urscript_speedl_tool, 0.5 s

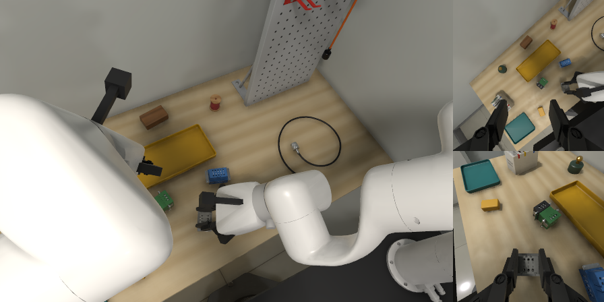R 31 697 184, -70 72 -1, -2 0 100, 31. L -123 427 198, -3 90 42, 97 13 -19, 63. Camera 764, 9 89 45, 99 -11 0

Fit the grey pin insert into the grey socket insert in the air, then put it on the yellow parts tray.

speedl(in_tool([0.090, 0.040, -0.088, 0.09, 0.03, 0.53]), a=5) # right
rq_move(209) # right
speedl(in_tool([0.026, 0.019, 0.003, 0.01, 0.16, 0.22]), a=5) # left
rq_move(74) # left
